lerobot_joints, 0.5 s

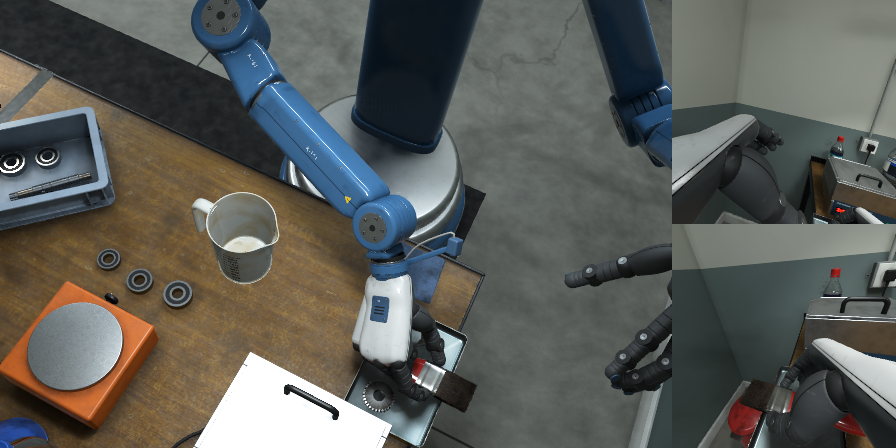R joints 64 -6 -86 62 29 -43 99, 805 381 916, 1 61 -79, 100 -1 0, 27, tips 23 33 177, 22 100 178, 9 64 89, -14 61 79, -31 59 72. L joints 6 38 29 111 61 -61 34, 721 552 1162, 56 -57 -60, -82 -50 -29, 136, tips 21 15 175, 30 -148 177, 6 -149 178, -18 -150 173, -40 -147 146. Torso joints 458. Camera 1229 332 2029, -47 -17 -86, -45 89 7
{"right_j1.pos": 64.2, "right_j2.pos": -5.7, "right_j3.pos": -85.6, "right_j4.pos": 62.2, "right_j5.pos": 29.3, "right_j6.pos": -42.7, "right_j7.pos": 99.1, "right_grip.pos": 20, "right_thumb_x.pos": 23.4, "right_thumb_y.pos": 33.4, "right_thumb_z.pos": 176.8, "right_index_x.pos": 21.5, "right_index_y.pos": 99.8, "right_index_z.pos": 178.0, "right_middle_x.pos": 8.9, "right_middle_y.pos": 64.4, "right_middle_z.pos": 89.1, "right_ring_x.pos": -14.3, "right_ring_y.pos": 60.9, "right_ring_z.pos": 79.4, "right_little_x.pos": -31.2, "right_little_y.pos": 59.1, "right_little_z.pos": 72.0, "left_j1.pos": 5.9, "left_j2.pos": 37.6, "left_j3.pos": 29.5, "left_j4.pos": 111.2, "left_j5.pos": 60.8, "left_j6.pos": -61.0, "left_j7.pos": 33.9, "left_grip.pos": 100, "left_thumb_x.pos": 21.3, "left_thumb_y.pos": 15.4, "left_thumb_z.pos": 175.3, "left_index_x.pos": 29.9, "left_index_y.pos": -148.5, "left_index_z.pos": 177.0, "left_middle_x.pos": 5.6, "left_middle_y.pos": -149.0, "left_middle_z.pos": 177.9, "left_ring_x.pos": -17.8, "left_ring_y.pos": -149.9, "left_ring_z.pos": 172.6, "left_little_x.pos": -39.9, "left_little_y.pos": -147.0, "left_little_z.pos": 145.9, "t1.pos": 458.5}

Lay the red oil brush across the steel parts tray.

{"right_j1.pos": 63.0, "right_j2.pos": -6.2, "right_j3.pos": -85.7, "right_j4.pos": 60.7, "right_j5.pos": 28.1, "right_j6.pos": -41.5, "right_j7.pos": 99.1, "right_grip.pos": 9, "right_thumb_x.pos": 24.7, "right_thumb_y.pos": 49.4, "right_thumb_z.pos": 173.6, "right_index_x.pos": 23.5, "right_index_y.pos": 85.5, "right_index_z.pos": 174.8, "right_middle_x.pos": 8.9, "right_middle_y.pos": 64.0, "right_middle_z.pos": 89.4, "right_ring_x.pos": -14.5, "right_ring_y.pos": 61.3, "right_ring_z.pos": 79.1, "right_little_x.pos": -30.5, "right_little_y.pos": 58.8, "right_little_z.pos": 72.4, "left_j1.pos": 5.9, "left_j2.pos": 37.6, "left_j3.pos": 29.5, "left_j4.pos": 111.2, "left_j5.pos": 60.8, "left_j6.pos": -61.0, "left_j7.pos": 33.9, "left_grip.pos": 100, "left_thumb_x.pos": 21.3, "left_thumb_y.pos": 15.4, "left_thumb_z.pos": 175.3, "left_index_x.pos": 29.9, "left_index_y.pos": -148.4, "left_index_z.pos": 177.0, "left_middle_x.pos": 5.6, "left_middle_y.pos": -149.0, "left_middle_z.pos": 177.9, "left_ring_x.pos": -17.8, "left_ring_y.pos": -149.9, "left_ring_z.pos": 172.6, "left_little_x.pos": -39.9, "left_little_y.pos": -147.0, "left_little_z.pos": 145.9, "t1.pos": 458.6}
